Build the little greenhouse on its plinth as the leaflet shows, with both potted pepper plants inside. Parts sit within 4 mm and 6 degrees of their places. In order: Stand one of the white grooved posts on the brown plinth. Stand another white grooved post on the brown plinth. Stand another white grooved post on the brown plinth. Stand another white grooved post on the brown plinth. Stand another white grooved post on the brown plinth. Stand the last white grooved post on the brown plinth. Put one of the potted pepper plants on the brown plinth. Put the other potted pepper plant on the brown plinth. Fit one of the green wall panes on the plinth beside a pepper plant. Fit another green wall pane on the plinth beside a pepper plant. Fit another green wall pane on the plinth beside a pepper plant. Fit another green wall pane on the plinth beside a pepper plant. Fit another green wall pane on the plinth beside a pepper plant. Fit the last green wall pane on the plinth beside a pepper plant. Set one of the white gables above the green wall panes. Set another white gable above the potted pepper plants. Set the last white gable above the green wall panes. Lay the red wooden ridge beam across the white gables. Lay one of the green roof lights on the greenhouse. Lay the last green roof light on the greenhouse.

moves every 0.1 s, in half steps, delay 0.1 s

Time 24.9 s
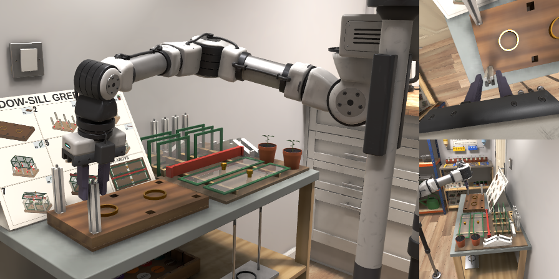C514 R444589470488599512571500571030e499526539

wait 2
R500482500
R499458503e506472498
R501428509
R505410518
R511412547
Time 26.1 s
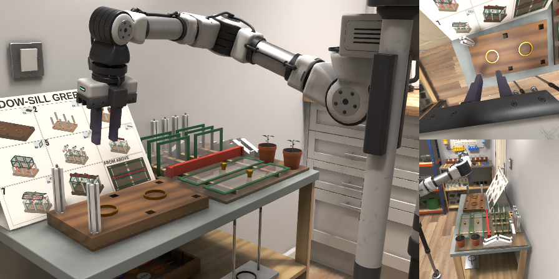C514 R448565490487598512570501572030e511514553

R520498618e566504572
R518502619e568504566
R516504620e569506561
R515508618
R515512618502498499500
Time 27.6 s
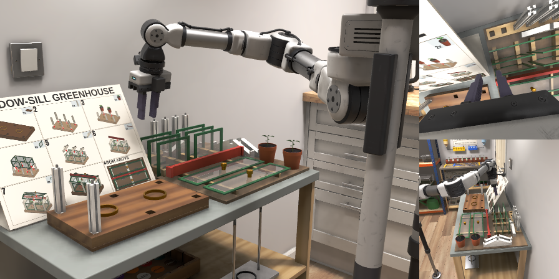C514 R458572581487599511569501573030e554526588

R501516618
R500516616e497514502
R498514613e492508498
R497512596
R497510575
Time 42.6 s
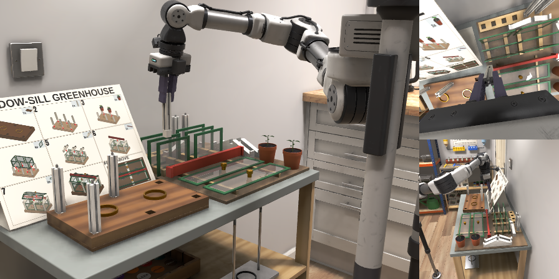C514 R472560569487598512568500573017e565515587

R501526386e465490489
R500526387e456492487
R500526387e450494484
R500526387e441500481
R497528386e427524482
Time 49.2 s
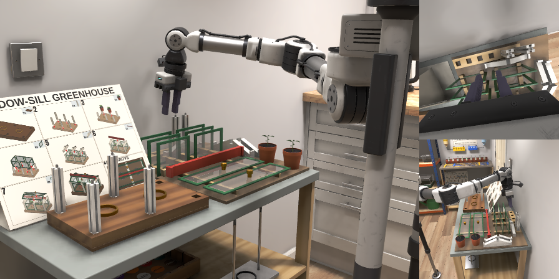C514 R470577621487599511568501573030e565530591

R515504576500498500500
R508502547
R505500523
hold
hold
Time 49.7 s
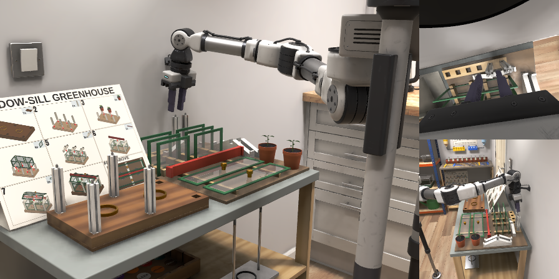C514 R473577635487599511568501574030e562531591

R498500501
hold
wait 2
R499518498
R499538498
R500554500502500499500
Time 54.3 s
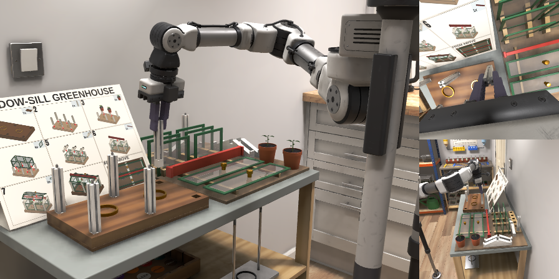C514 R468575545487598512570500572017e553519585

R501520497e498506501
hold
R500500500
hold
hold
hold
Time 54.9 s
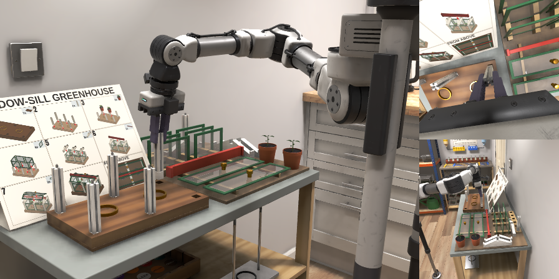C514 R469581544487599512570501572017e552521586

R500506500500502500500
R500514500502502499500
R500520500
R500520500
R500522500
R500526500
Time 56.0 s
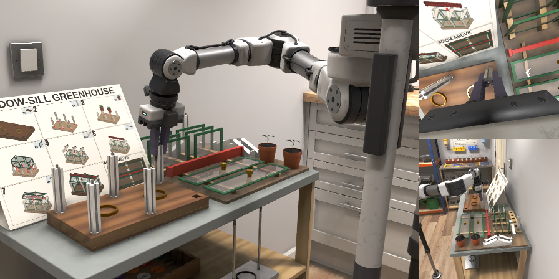C514 R469589544488598513571500571017e551525587

hold
R500504500500500500513
hold
hold
hold
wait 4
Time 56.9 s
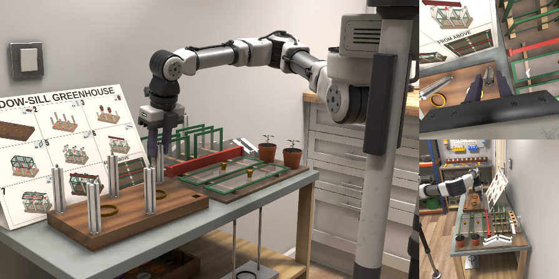C514 R469589544488598513571500571030e551525587

hold
R500480500
R498460501
R493442507
R485440517e500472493
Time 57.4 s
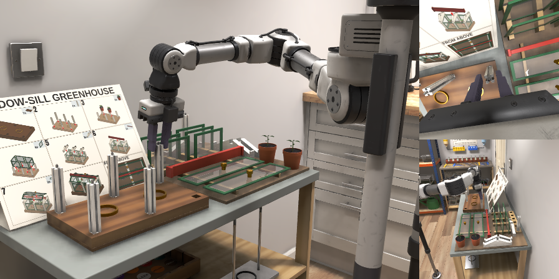C514 R468584544488598513570500571030e551524586

R472450546e501478494
R464464575e504492500
R472480602e516506507
R484488614500498500500e525508510
R499496619e535512514
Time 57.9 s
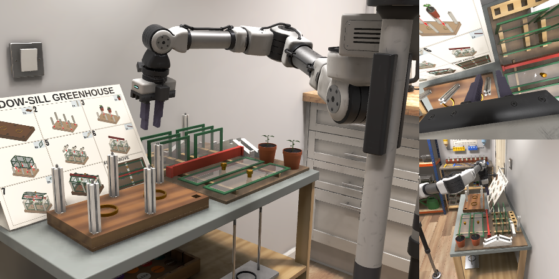C514 R462574564488599512570500571030e554521587

R509498620e537514514
R516502620500500500500e537516514
R521504619e536514513
R524506617500498500500e532514510
R528506615e527514509
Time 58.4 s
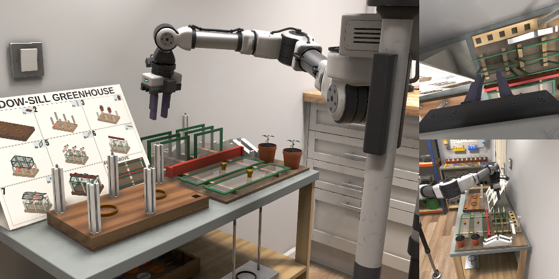C514 R465574590488599512570500572030e561524589

R529506614e526514507
R533506616e523512507
R533506616e519514504
R535506615501498502500e510514505
R535508612e505514504
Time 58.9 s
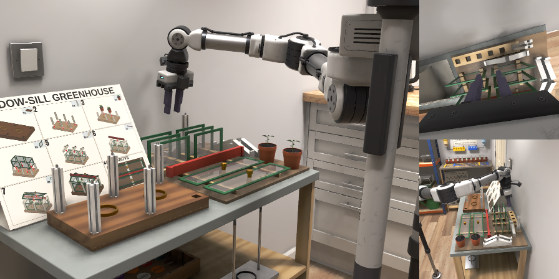C514 R472576619487599511569501572030e567527591

R537506607e499512503
R531504591502500499500e493510500
R524504572e487506499
R513504544
R507502522
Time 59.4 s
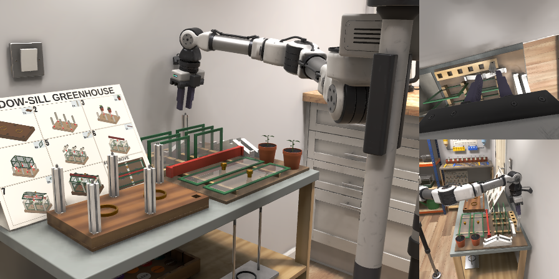C514 R480577643487599511568501573030e565530591

hold
hold
hold
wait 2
R499518498500498500500
R499536498498496501500
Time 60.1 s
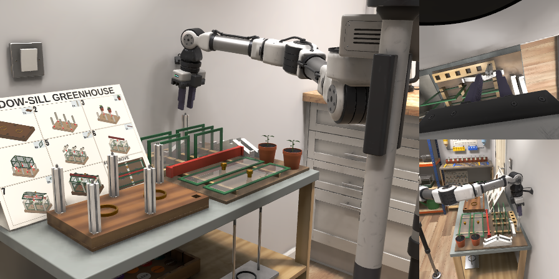C514 R480578644487598512568500573030e565531591

R501554497
R500552500
R500540500
R500520500
hold
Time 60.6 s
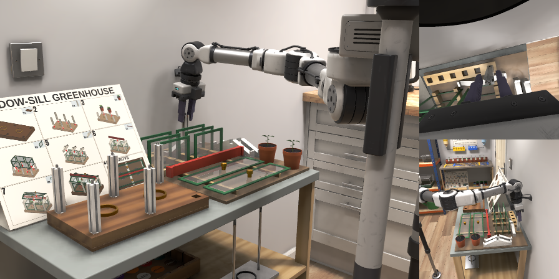C514 R480589643486598511567501574030e567537592

hold
R500500500
R500500500500500500470
hold
hold
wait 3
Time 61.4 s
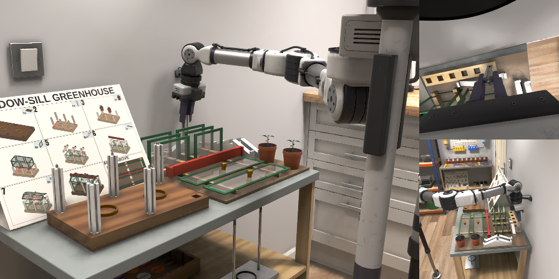C514 R480589643486598511567501574018e567537592

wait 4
R500482500
R500462500e498474497
R499440498
R501430494
R503416482
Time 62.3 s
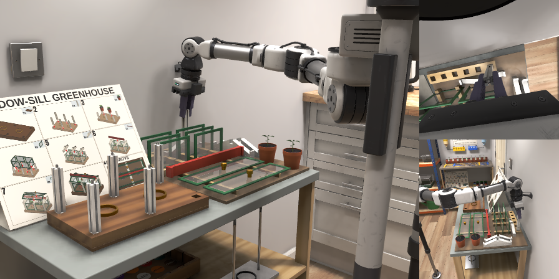C514 R480582643486598511567501574017e566533592

R506404465e516450492
R511408439e531446492
R516424417e545452493
R520450400500502500500
R521468390
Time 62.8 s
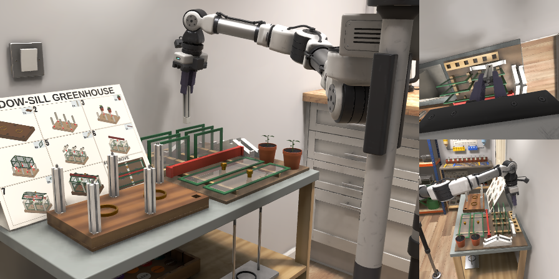C514 R483561632486598512567501574017e572522590

R520486386e549480495
R521496383e542482495
R520506381497502499500e537488495
R520514381e528492496
R518520382e521494496
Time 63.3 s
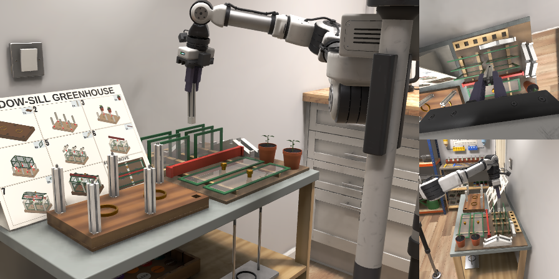C514 R488558601487598512568500573017e585516589

R516524383e512494497
R516526383e508494497
R516528383e501492497
R515528384499502498500
R512530384
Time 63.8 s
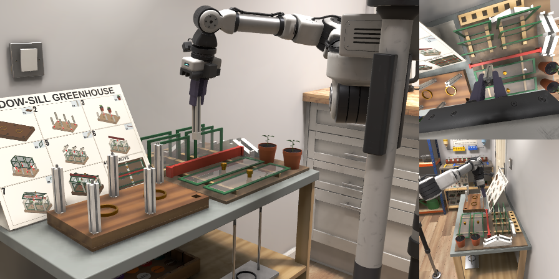C514 R493564572487598512569500573017e587514588

R511530382e467510507
R512530384498500501500e454524510
R509530386
R504532386498502501500
R500534384
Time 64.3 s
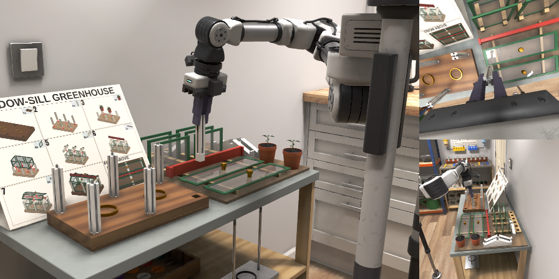C514 R496571543487598512569500572017e574516589

R496534389
R490534409499500498500e407516488
R488532432e419532492
R489522460e447528495
R494510483
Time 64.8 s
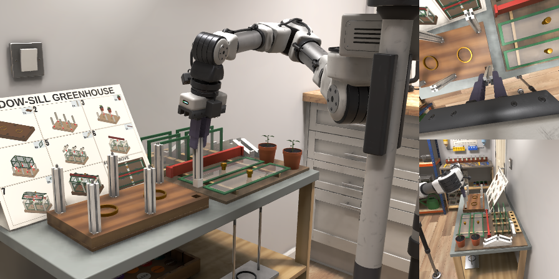C514 R494580521488599512570500571017e554518586

R497502495
hold
hold
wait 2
R501508502
R501516502
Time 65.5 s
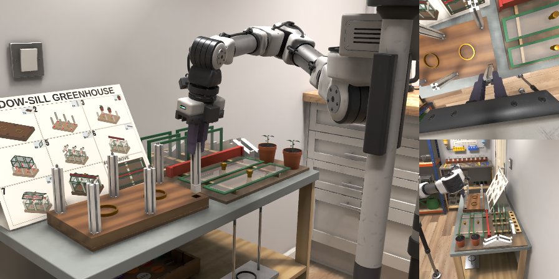C514 R493580520488599512570500571017e553519586

R503520501498500501500
R500518500
R500522500
R500526500
R500526500
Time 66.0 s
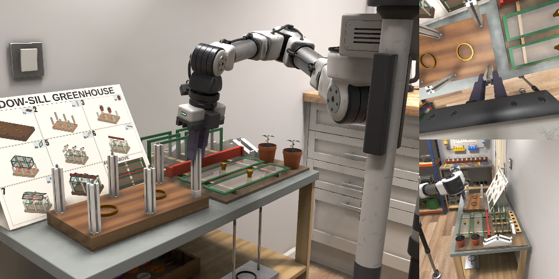C514 R494585520488599511570501571017e553521586

R500520500
R500512500
hold
hold
R500504500500500500513
hold
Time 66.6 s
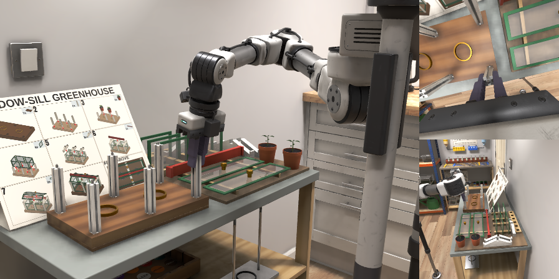C514 R494588520487599511570501572017e553523587

hold
hold
hold
hold
hold
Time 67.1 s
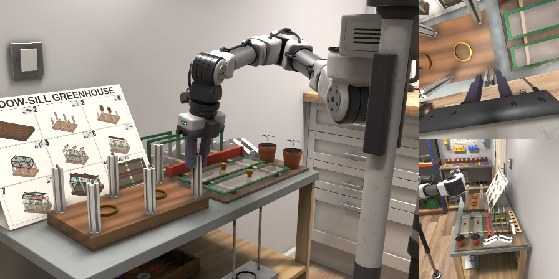C514 R494589520487599511570501572030e553523587

R500482500
R498462501500500500540e507476496
R495440508500500500540
R494432520500500500540
R494442551499500498540
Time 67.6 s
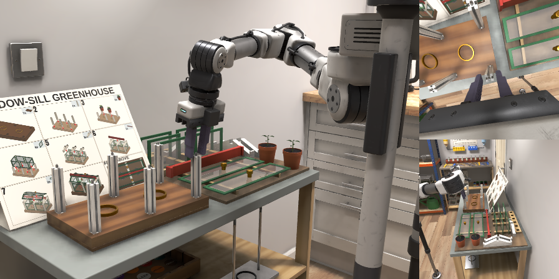C514 R493581521487599511570501572030e554520586

R497462582498500497540
R513482603497500495500
R529494610497500495500e601526522
R544504607497500495500e609526516
R552508605498498497500
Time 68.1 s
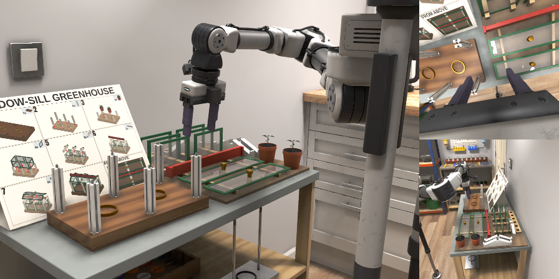C514 R497574545490599508570501572074e577523591

R558514600498498497500
R563516600497500495500
R566518598497500495500e600530489
R567518595497500495500
R570520593
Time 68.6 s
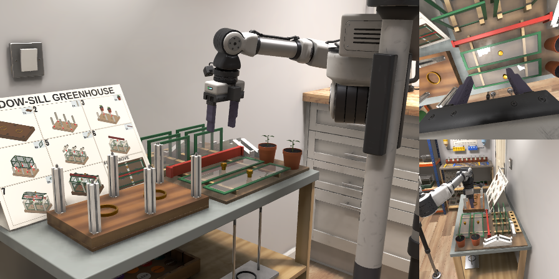C514 R511577567493600505569501572074e598531591

R572522592497500495500
R574522591497498495500e576524474
R573522589497498495500e566518473
R574522588498500497500e560518472
R574524588497500495500e552518474
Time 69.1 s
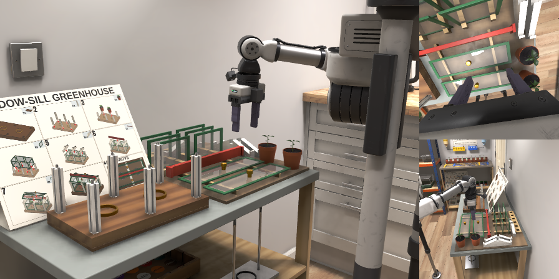C514 R531583592496600502568501573074e621539583

R575526585e543518475
R571528578498500497500e540520477
R557534561498500497500e530520484
R539534544e519514488
R518528522
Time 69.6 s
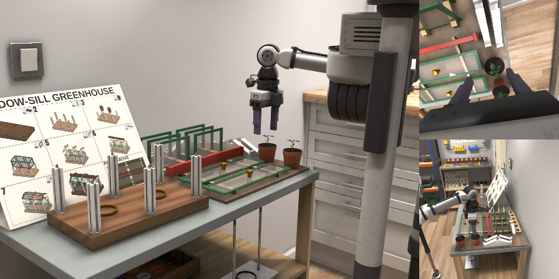C514 R545589609499600499568501573074e630543579

R505516508502500499500
hold
hold
hold
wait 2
R500518500
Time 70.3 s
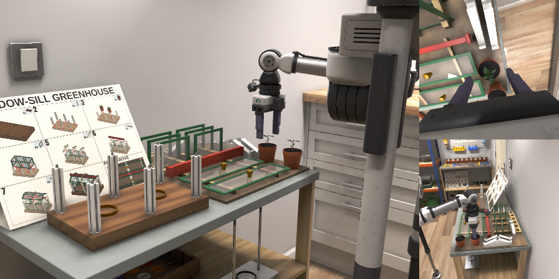C514 R547593610499600500568500573074e631545578

R502536499
R501552497
R500552500
R500538500
R500520500
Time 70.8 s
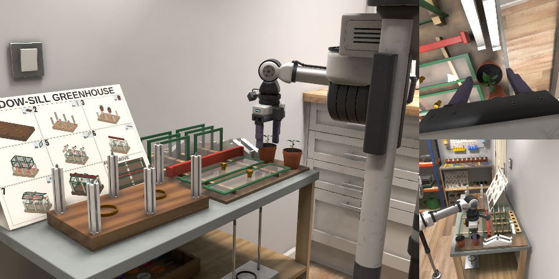C514 R547602610499600500568500573074e631551578

R500506500
hold
hold
R500500500500500500460
R500500500500500500460
R500500500500500500460
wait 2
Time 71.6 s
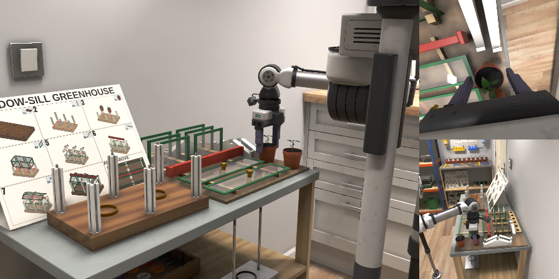C514 R547604610499600500568500573074e631551578

R500500500500500500460
R500500500500500500490
R500500500500500500490
R500500500500500500490
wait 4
R500482500e497482502
R499464498
R494452494
